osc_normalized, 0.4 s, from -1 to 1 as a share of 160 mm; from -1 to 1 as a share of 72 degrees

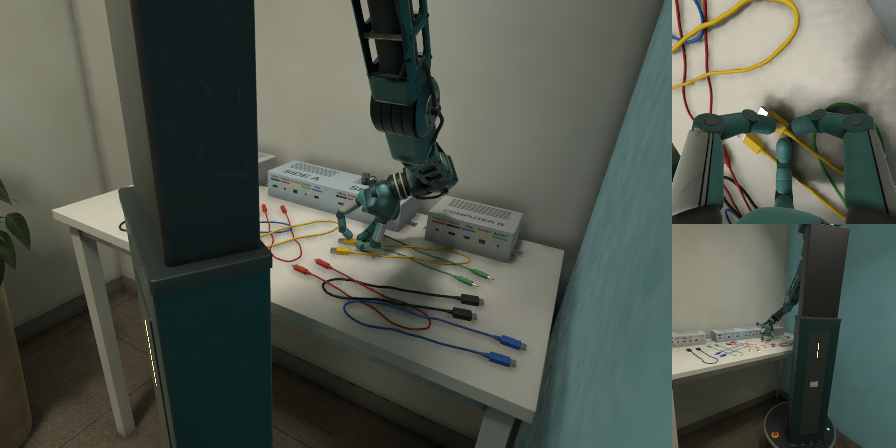R 290 264 6, -34 26 -91, 72 -55 -43, 21, tips 0 -19 137, 16 9 136, -16 9 136. Base. Camera -200 -444 454, 48 77 -43, 86 -50 5

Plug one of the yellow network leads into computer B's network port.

[-0.002, -0.001, -0.026, 0.000, 0.000, 0.000, 0.71, 0.000, 0.000, 0.000, 0.000, 0.000, 0.000, 0.000, 0.000, 0.000, 0.000, 0.000, 0.000]
